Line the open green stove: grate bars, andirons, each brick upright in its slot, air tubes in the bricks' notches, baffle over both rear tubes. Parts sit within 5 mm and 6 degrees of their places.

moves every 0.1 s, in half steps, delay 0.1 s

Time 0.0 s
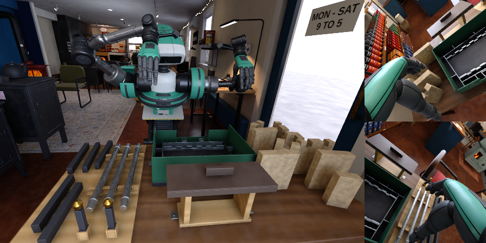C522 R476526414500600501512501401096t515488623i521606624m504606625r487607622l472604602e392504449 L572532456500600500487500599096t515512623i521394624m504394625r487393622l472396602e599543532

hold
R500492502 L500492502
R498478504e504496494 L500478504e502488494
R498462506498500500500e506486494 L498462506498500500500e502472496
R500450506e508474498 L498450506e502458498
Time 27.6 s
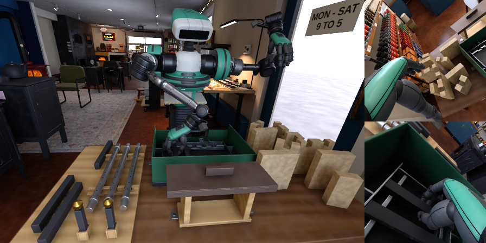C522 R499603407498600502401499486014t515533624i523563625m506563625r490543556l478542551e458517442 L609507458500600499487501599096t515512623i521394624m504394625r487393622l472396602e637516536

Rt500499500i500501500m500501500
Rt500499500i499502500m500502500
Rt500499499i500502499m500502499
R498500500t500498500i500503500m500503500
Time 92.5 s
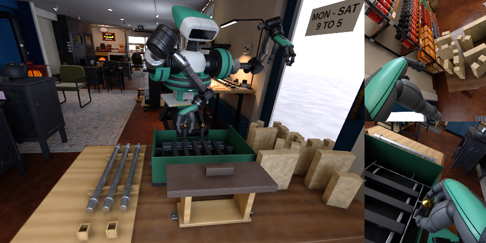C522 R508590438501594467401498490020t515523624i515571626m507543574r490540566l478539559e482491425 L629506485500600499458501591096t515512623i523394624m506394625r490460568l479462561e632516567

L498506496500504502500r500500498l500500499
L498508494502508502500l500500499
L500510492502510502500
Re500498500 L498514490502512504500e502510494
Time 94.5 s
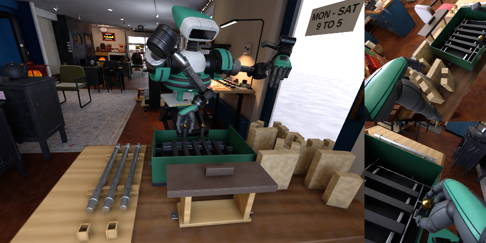C522 R508590438501594467401498490020t515523624i515571626m507543574r490540566l478539559e482491426 L612531458490599504539501592096t515512623i523394624m506394625r490460566l479461559e636523551

L469528472496528500500e505492478
L471526471496526500500e505488478
L473528473496524500500e503488478
L477528475496522498500e503488480
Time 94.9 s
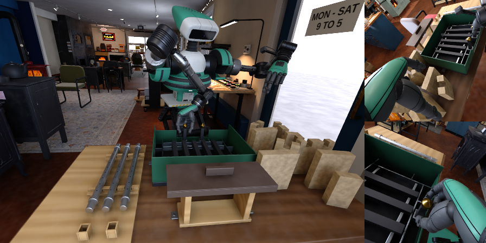C522 R508590438501594467401498490020t515523624i515571626m507543574r490540566l478539559e482491425 L605537452491600503557503582096t515512623i523394624m506394625r490460566l479461559e637522546

L479526479496522498500e503484484
L481526483498520498500e501486484
L485522483498516496500e501484486
L487522487498514496500e501482488
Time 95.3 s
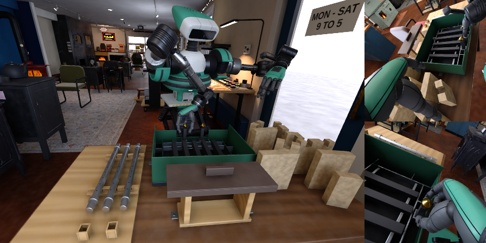C522 R508590438501594467401498490020t515523624i515571626m507543574r490540566l478539559e482491426 L601543448494600502568503573096t515512623i523394624m506394625r490460566l479461559e637518542

L489524489498512496500e501488490
L494516490498512496500e499486490
L496516492498510496500e499486490
L498514494498508498500e500484494
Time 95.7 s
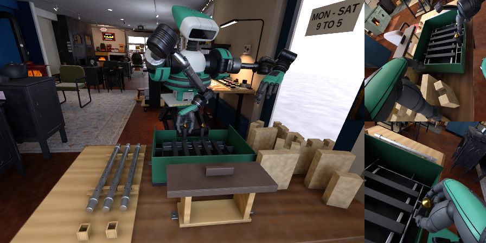C522 R508590438501594467401498490020t515523624i515571626m507543574r490540566l478539559e483491426 L600547445497600501575501566096t515512623i523394624m506394625r490460566l479461559e637515540

L498514496498506498500e500490494
L500508496498504498500e500492496
L500506498500502498500
L500502498500502498500
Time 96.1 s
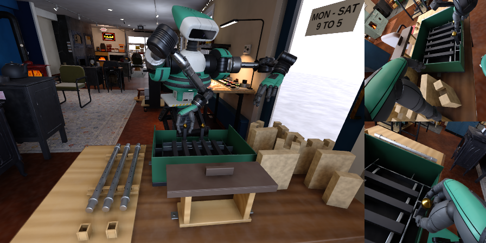C522 R508590438501594467401498490020t515523624i515571626m507543574r490540566l478539559e482491426 L600550444499600500577501564096t515512623i523394624m506394625r490460566l479461559e637513539

hold
hold
R500496500 L500502502i500502501
R500484500 L500514502t500495501i500506501m500505500
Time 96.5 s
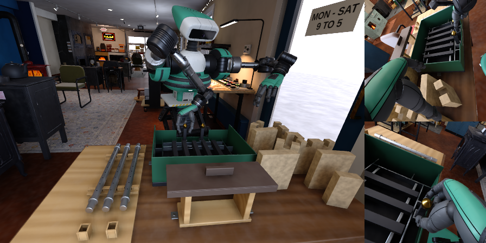C522 R508590438501594467401498490020t515523624i515571626m507543574r490540566l478539559e482491426 L600550444499600500577500563096t515512623i523395624m506394625r490460566l479461559e637513539

R500468500 L500530500
R498446492500496500500 L498550500t500496501m500505500
R495430480502492502500 L498564502500500502500t500494501i500501500m500501500
R490436456506480504500 L500556502t500499500i501500500m500501500
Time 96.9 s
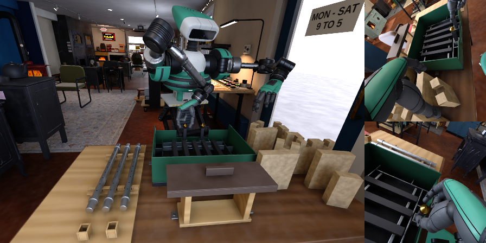C522 R508579436502595468401497487020t515523624i515571626m507543574r490540566l478539559e475484427 L600560444499600501578501563091t515506624i523401625m506399625r490460566l479461559e637516539

R487450433508470506500 L500540502
R484458423508466508500 L500520500
R484460421508464508500
R484458425508464508500
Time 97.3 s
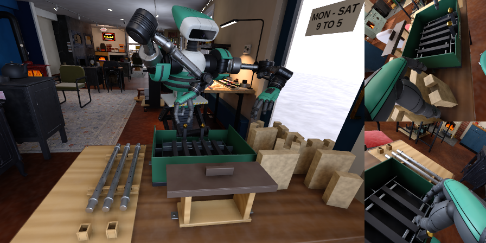C522 R505569421505597476407495462020t515523624i515571626m507543574r490540566l478539559e458478429 L600566445498600500577501563091t515506624i524401625m506400625r490460566l479461559e637518540

R482458427506464508500e431482521
R479458431506464508500e427494520 Le500492500
R475458435508464508500e417518514
R469458439508466508500e415528514
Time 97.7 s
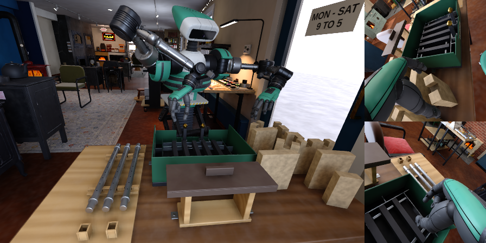C522 R500560406505599484422494438020t515523624i515571626m507543574r490540566l478539559e441478433 L600566445499600500577501563091t515506624i524401625m506400625r490460566l479461559e637517540

R465460446508466508500e417542514
R463458450508464506500e417552518
R460460454508464506500e421558522
R458460458506464508500e431552525
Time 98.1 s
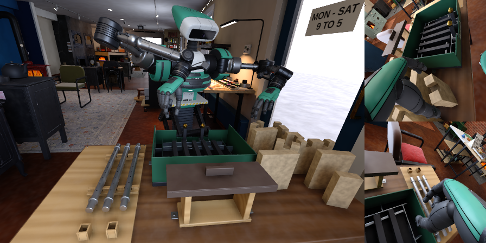C522 R493551395504600493441497419020t515523624i515571626m507543574r490540566l478539559e423489437 L600566445498600500577501563091t515506624i524401625m506400625r490460566l479461559e637517540

R456462462506466508500
R462466468506470506500
R469474476506476506500e469532518
R479482485504484504500
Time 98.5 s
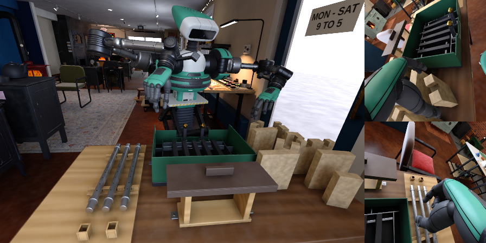C522 R484544388501600499461499408020t515523624i515571626m507543574r490540566l478539559e413497442 L600566445498600500577501563091t515506624i524401625m506400625r490460566l479461559e637517540

R488490493502490502500
R496494496
hold
hold
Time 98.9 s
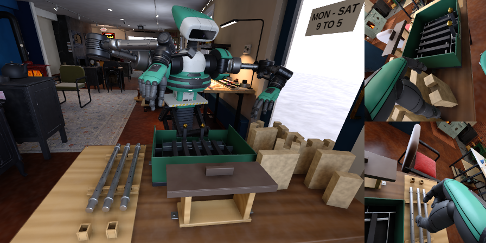C522 R483542387500600500465500406020t515523624i515571626m507543574r490540566l478539559e412498443 L600566445499600500577501563091t515506624i524401625m506400625r490460566l479461559e637517540

hold
L500508498498500498500
L498518498
L498528498498502498500
L500536498
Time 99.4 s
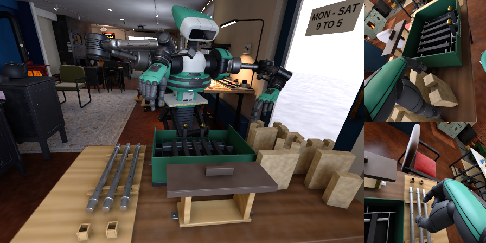C522 R483543387500600500465500406020t515523624i515571626m507543574r490540566l478539559e412498443 L600568444499600499578501563091t515506624i524401625m506400625r490460566l479461559e637518540

L500538500
L500536500t500498500i500501500m500503500
L500530500t500495501i499503500m500502500
L500524500t500490501i499505501m500504500r500499498l500499498
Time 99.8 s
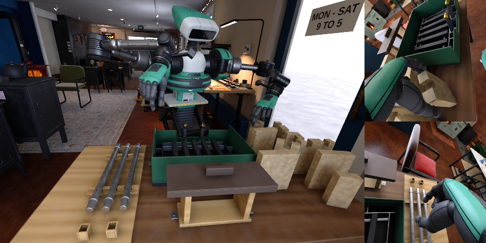C522 R482543387500600500465500406020t515523624i515571626m507543574r490540566l478539559e412498443 L600576444500600499578501563090t515505624i524400625m506400625r490460566l479461559e637520539

L500514500t499500500i500501500m500502500r500499500l500499500
Lt500503499i500501500m500501500l500500501
L500500502r500500501
Lt500498500
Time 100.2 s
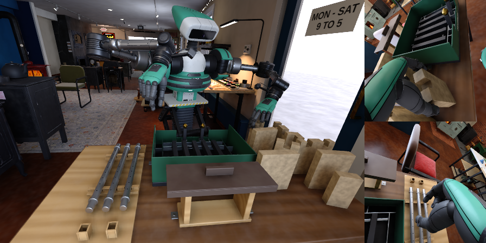C522 R483543387500600500465500406020t515523624i515571626m507543574r490540566l478539559e412498443 L600579444500600499578501563086t515503624i524402625m506402625r490460566l478461559e637520539

Lt500494500
hold
Lt500495500
Lt500498500i500501500
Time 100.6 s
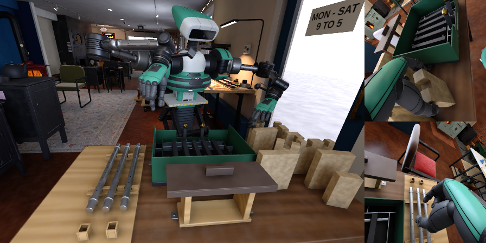C522 R483543387500600500465500406020t515523624i515571626m507543574r490540566l478539559e412498443 L600579444500600499578501563079t515496624i524402625m506402625r490460566l478461560e637520539

Lt500494501i500504501m500504501r500500499l501500499
Lt500486500i500508501m500508500r500500497l501500497
Lt501478499i499513502m500512500
L502498500t501477498m500512499r500500497l501500497
L502488500t501477498i499514501m500513499r500500497
L500472500r500500497l500500498
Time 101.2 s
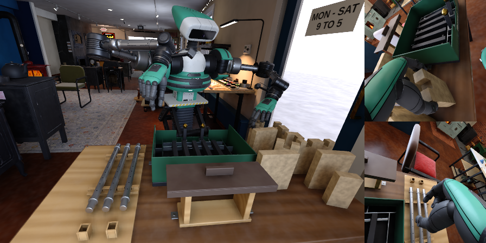C522 R483543387500600500465500406020t515523624i515571626m507543574r490540566l478539559e412498443 L600579444500600499578501563075t515494625i523404626m506404625r490460563l479461556e637520539

L496446500498498500500r500500497l500500498
L494420500498496500500t501476498i500512501m500511500r500500497l500500498
L490402499500492500500
L480396495500488498500r500499498l500499498e500470494
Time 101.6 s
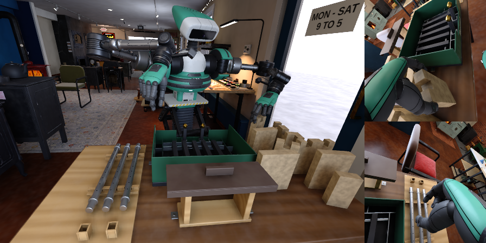C522 R483543387500600500465500406020t515523624i515571626m507543574r490540566l478539559e412498443 L599566444500600498577501564075t515495625i524405626m506405625r490460559l479461554e637517540

L468398494500478498500e500468492
L458408492500470500500e499470490
L449432491500466502500r500499499l500499499
L447450487500462500500
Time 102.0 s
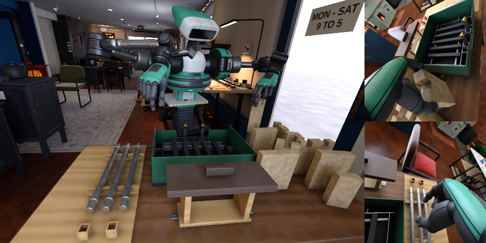C522 R483543387500600500465500406020t515523624i515571626m507543574r490540566l478539559e412498443 L592546442501600498564501577075t515495625i524405626m507405626r490459558l479460552e637511538

L447468489500460500500
L445478489498462500500r499499499l500499499
L445484489498462500500
L447484489500462500500
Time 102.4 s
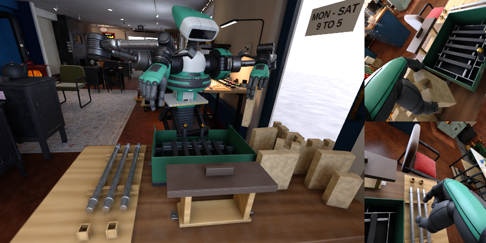C522 R483543387500600500465500406020t515523624i515571626m507543574r490540566l478539559e412498443 L580540440501600498539501592075t515495625i524405626m507405625r490458556l478458551e636507531

L447482489500462502500e487468449
L445484489498462500500e485464449
L445496489498462500500
L447512489498462500500
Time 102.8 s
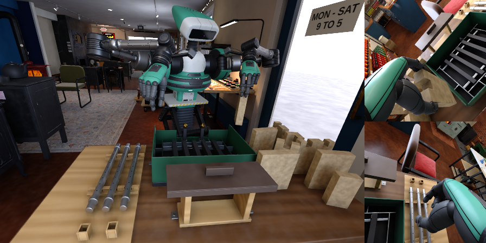C522 R483543387500600500465500406020t515523624i515571626m507543574r490540566l478539559e412498443 L568537437502600498512501599075t515495625i524405626m507405625r490458556l478458551e632500519

L456546492500466500500
L464572494500474500500
L478580495500484502500e488518465
L490570499
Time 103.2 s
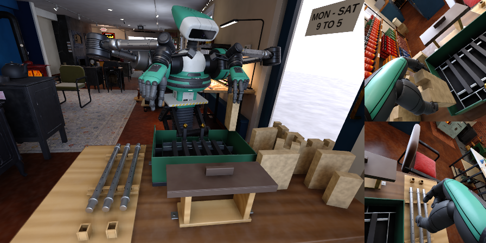C522 R482543387500600500465500406020t515523624i515571626m507543574r490540566l478539559e412498443 L559549435502600499489501599075t515495625i524405626m507405626r490458556l478458551e628501507

L498548502
L498526502
L500508500
L500500500t502476498i499511501r500499499
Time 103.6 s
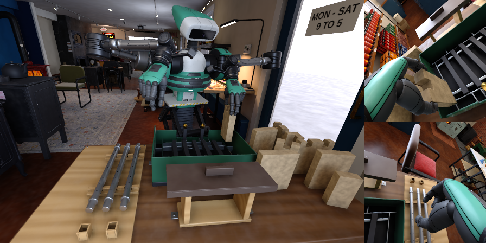C522 R483543387500600500465500406020t515523624i515571626m507543574r490540566l478539559e412498443 L558559435501600499488501599075t515495625i524405626m507405626r490458556l478458551e628505506

hold
hold
hold
hold
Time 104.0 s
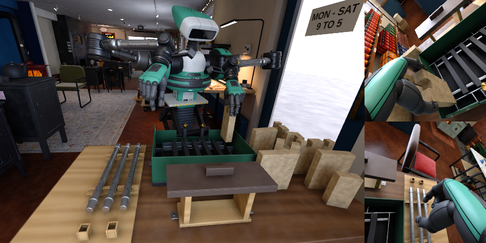C522 R483543387500600500465500406020t515523624i515571626m507543574r490540566l478539559e412498443 L558559435501600499488501599075t516495625i524405626m507405626r490457556l478458550e628505506

L500496502
hold
hold
L502500504500498498500
L506504510
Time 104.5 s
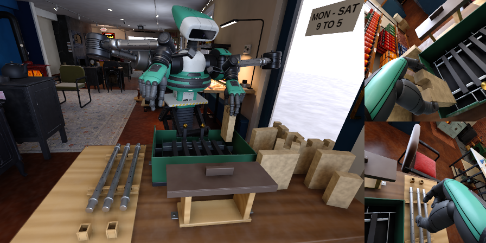C522 R483543387500600500465500406020t515523624i515571626m507543574r490540566l478539559e412498443 L558559435501600499488501599075t516495625i524405626m506405626r490457556l478458550e628505506

L511512515502498500500
L515518519504498500500
L513520517504498498500
L509518512
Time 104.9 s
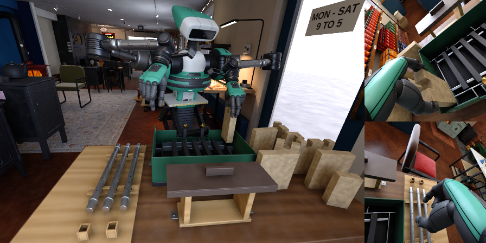C522 R483543387500600500465500406020t515523624i515571626m507543574r490540566l478539559e412498443 L561563439502600501486499599075t516495625i524405626m506405626r490457556l478458550e630507509

L504518506502498500500
L502518502
L500516500
L498512500
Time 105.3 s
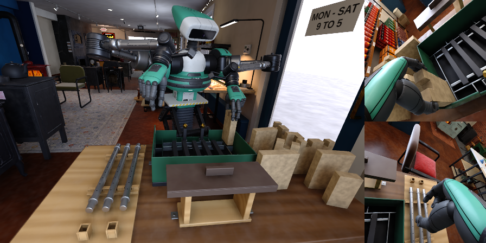C522 R483543387500600500465500406020t515523624i515571626m507543574r490540566l478539559e412498443 L562567440502600502485498599075t516494625i524405626m507404626r490457556l478458550e630509509

hold
L500500502
hold
hold
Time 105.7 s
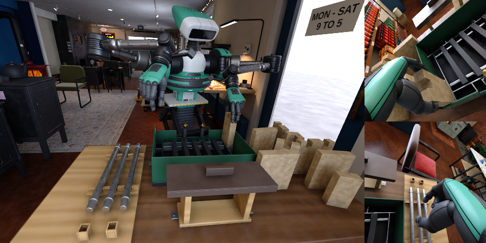C522 R483543387500600500465500406020t515523624i515571626m507543574r490540566l478539559e412498443 L562569440502600502485498599075t516494625i524405626m507404626r490457556l478458550e630509509

L500508500
L500518500e498504496
L498524500e498504494
L498524500t500482499i499509501m499509500
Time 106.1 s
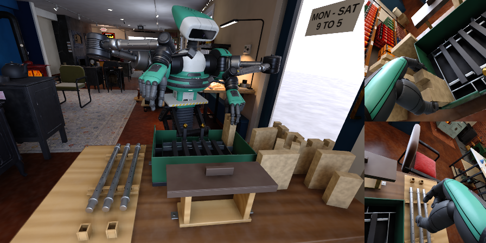C522 R483543387500600500465500406020t515523624i515571626m507543574r490540566l478539559e412498443 L562572439502600502485498599075t516494625i524405626m507405626r490457556l478458550e630510509

L500514500t500494500i500503500m500503500
Lt500501500i500499500m500499500
Lt500501500i500499500m500499500
Lt500501500i500498500m500498500
Lt500502500i500498500m500498500
Lt500506500i500496500m500495500r500501501l500501501
